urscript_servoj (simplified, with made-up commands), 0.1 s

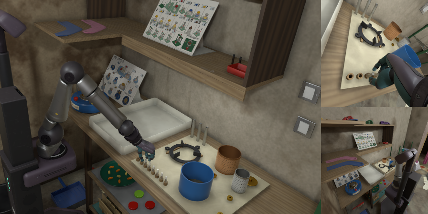R joints 48 21 7 117 40 8 -51, 432 -281 63, 0 0 -100, 87 -49 0, 11, tips 15 28 124, 15 65 126, 6 43 74, -9 40 66, -21 39 60. Torso joints 566. Base. Camera -363 -1188 1008, 61 64 -46, 75 -65 9
servoj([0.8451, 0.3590, 0.1307, 2.0500, 0.7057, 0.1366, -0.8924])
rq_move(225)
set_thumb([0.015, 0.028, 0.124])
set_index([0.015, 0.065, 0.126])
set_middle([0.006, 0.043, 0.074])
set_ring([-0.009, 0.040, 0.066])
set_little([-0.021, 0.039, 0.060])
set_torso([0.566])
set_base([0.000, 0.000, 0.0000])

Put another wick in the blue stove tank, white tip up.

servoj([0.8392, 0.3562, 0.1276, 2.0525, 0.7042, 0.1358, -0.8878])
rq_move(226)
set_index([0.015, 0.065, 0.125])
set_middle([0.006, 0.044, 0.074])
set_little([-0.021, 0.038, 0.059])
set_base([0.000, 0.000, -0.0001])
